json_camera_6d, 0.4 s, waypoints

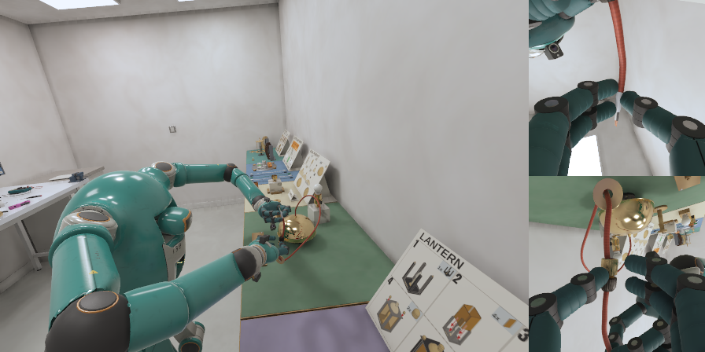R 39 218 766, 40 5 92, -90 -16 40, 14, tips 0 -16 146, 12 15 146, -12 15 147. L 51 125 755, 28 4 -96, 93 -26 26, 2, tips 0 12 145, 12 -7 147, -12 -8 146. Base. Camera 643, -10 -95 -30
{"right": {"position": [0.039, 0.218, 0.766], "rotation": [-0.170, 0.985, 0.022, -0.903, -0.164, 0.397], "gripper": 0.014, "thumb": [0.000, -0.016, 0.146], "index": [0.012, 0.015, 0.146], "middle": [-0.012, 0.015, 0.147]}, "left": {"position": [0.051, 0.125, 0.755], "rotation": [0.236, 0.966, 0.109, 0.931, -0.257, 0.259], "gripper": 0.002, "thumb": [0.000, 0.012, 0.145], "index": [0.012, -0.007, 0.147], "middle": [-0.012, -0.008, 0.146]}, "base": [0.000, 0.000, 0.000]}

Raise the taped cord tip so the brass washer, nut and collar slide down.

{"right": {"position": [0.022, 0.215, 0.724], "rotation": [-0.169, 0.985, 0.022, -0.903, -0.164, 0.398], "gripper": 0.028, "thumb": [0.000, -0.023, 0.146], "index": [0.012, 0.022, 0.147], "middle": [-0.012, 0.022, 0.147]}, "left": {"position": [0.051, 0.125, 0.755], "rotation": [0.236, 0.966, 0.109, 0.931, -0.257, 0.259], "gripper": 0.000, "thumb": [0.000, 0.006, 0.143], "index": [0.012, -0.002, 0.145], "middle": [-0.012, -0.005, 0.145]}, "base": [0.000, 0.000, 0.000]}
